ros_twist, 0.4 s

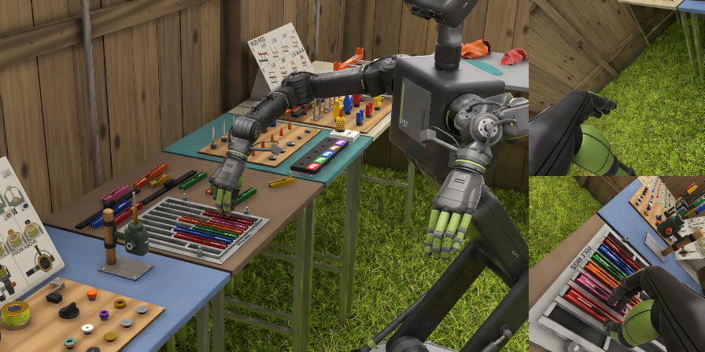R 552 -151 844, 6 -5 -100, 66 75 0, 20, tips 15 29 125, 24 64 126, 6 64 126, -10 41 58, -22 40 53. L 291 529 1058, 0 0 -100, -76 -65 0, 96, tips 15 12 123, 21 -106 124, 4 -106 125, -13 -107 122, -28 -104 102. Base. Camera 1012 1728 1753, -26 -88 -39, -96 28 1

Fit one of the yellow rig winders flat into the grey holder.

right_twist: {linear: {x: -0.051, y: -0.054, z: 0.044}, angular: {x: 0.03, y: 0.04, z: 0.51}}
right_gripper: {position: 0.019}
right_thumb: {thumb_x: 0.000, thumb_y: 0.000, thumb_z: 0.000}
right_index: {index_x: 0.000, index_y: 0.000, index_z: 0.000}
right_middle: {middle_x: 0.000, middle_y: 0.000, middle_z: 0.000}
right_ring: {ring_x: 0.000, ring_y: 0.000, ring_z: 0.014}
right_little: {little_x: 0.002, little_y: -0.005, little_z: 0.010}
left_twist: {linear: {x: 0.000, y: 0.001, z: 0.000}, angular: {x: 0.00, y: 0.00, z: 0.00}}
left_gripper: {position: 0.096}
left_thumb: {thumb_x: 0.000, thumb_y: 0.000, thumb_z: 0.000}
left_index: {index_x: 0.000, index_y: 0.000, index_z: 0.000}
left_middle: {middle_x: 0.000, middle_y: 0.000, middle_z: 0.000}
left_ring: {ring_x: 0.000, ring_y: 0.000, ring_z: 0.000}
left_little: {little_x: 0.000, little_y: 0.000, little_z: 0.000}
cmd_vel: {linear: {x: 0.000, y: 0.000}, angular: {z: 0.000}}
